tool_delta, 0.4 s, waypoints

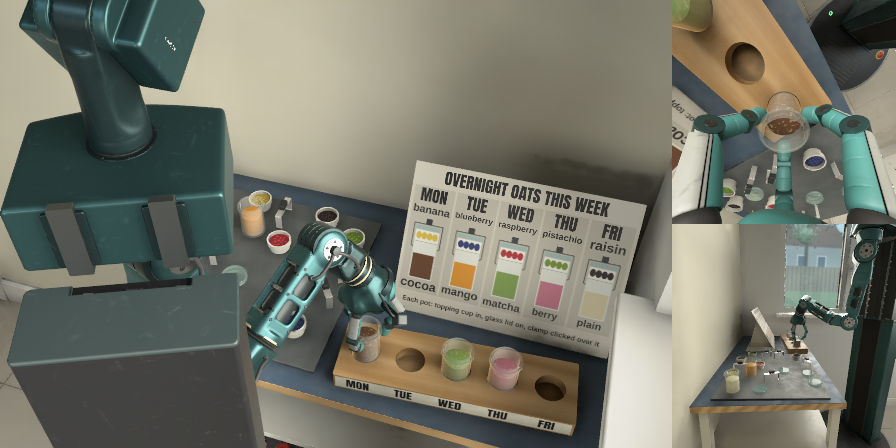R 29 1114 866, 0 100 -1, -100 0 -10, 47, tips 0 -32 151, 27 16 152, -27 16 151. Base. Camera 2012, -2 70 72, 100 2 0

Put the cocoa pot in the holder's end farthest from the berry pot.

R500500508500500500485t500510497i483494494m515493495 B500500500
